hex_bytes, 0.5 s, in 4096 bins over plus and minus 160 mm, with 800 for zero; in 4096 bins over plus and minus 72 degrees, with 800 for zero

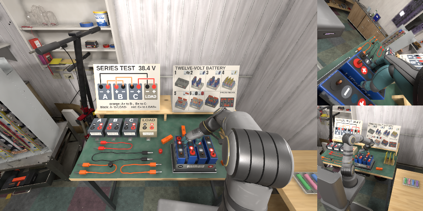R 157 565 357, 0 100 0, -100 0 0, 30, tips 12 17 104, 17 60 105, 3 60 105. Base. Camera 689, 0 65 76, 100 0 0

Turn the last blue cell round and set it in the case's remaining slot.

805805841800800800CB37EF6A18758088D584A7F986D833800800800
